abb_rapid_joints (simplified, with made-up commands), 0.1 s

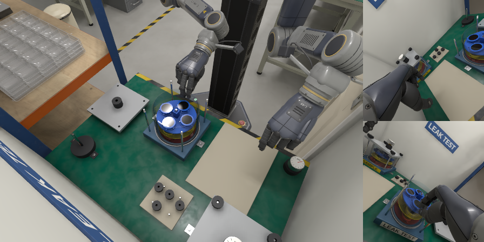R joints -55 -3 -10 93 -61 -68 80, 385 50 128, 44 3 -90, 90 -2 44, 0, tips 14 40 123, 22 53 125, 7 54 125, -10 43 56, -22 42 51. L joints 34 14 -2 106 26 -92 -38, 445 336 202, 0 0 -100, -98 22 0, 35, tips 15 -12 124, 15 -81 126, 6 -44 74, -10 -40 66, -21 -39 60. Torso joints 719. Base. Camera 783 305 691, -44 -32 -84, -56 83 -2
T_ROB_R: MoveAbsJ [-55.0,-2.8,-10.0,93.3,-61.3,-67.7,79.7], v10, fine, tool0;
T_ROB_R: g_MoveTo 0.0;
T_ROB_R: Set_thumb [14.5,40.3,123.4];
T_ROB_R: Set_index [22.3,53.1,125.3];
T_ROB_R: Set_middle [6.7,54.3,124.8];
T_ROB_R: Set_ring [-10.0,43.3,55.7];
T_ROB_R: Set_little [-21.7,41.8,50.5];
T_ROB_L: MoveAbsJ [34.2,14.1,-1.6,105.8,25.6,-91.7,-37.9], v10, fine, tool0;
T_ROB_L: g_MoveTo 35.3;
T_ROB_L: Set_thumb [14.6,-12.0,124.4];
T_ROB_L: Set_index [14.9,-81.1,125.7];
T_ROB_L: Set_middle [6.5,-43.6,73.7];
T_ROB_L: Set_ring [-9.9,-40.4,65.5];
T_ROB_L: Set_little [-21.3,-38.7,59.6];
Set_torso [718.8];
Set_base [0.0,0.0,0.0];

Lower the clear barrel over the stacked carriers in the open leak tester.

T_ROB_R: MoveAbsJ [-55.1,-2.9,-10.1,93.3,-61.7,-67.7,80.0], v10, fine, tool0;
T_ROB_R: Set_thumb [23.0,81.4,97.4];
T_ROB_R: Set_index [18.3,32.1,114.2];
T_ROB_R: Set_middle [4.7,30.4,107.8];
T_ROB_R: Set_ring [-10.1,43.6,55.5];
T_ROB_R: Set_little [-21.3,41.8,50.5];
T_ROB_L: g_MoveTo 35.6;
T_ROB_L: Set_thumb [14.7,-12.3,124.4];
T_ROB_L: Set_index [14.9,-80.4,125.7];
T_ROB_L: Set_middle [6.5,-43.5,73.6];
T_ROB_L: Set_ring [-10.0,-40.3,65.6];
T_ROB_L: Set_little [-20.6,-38.8,59.1];
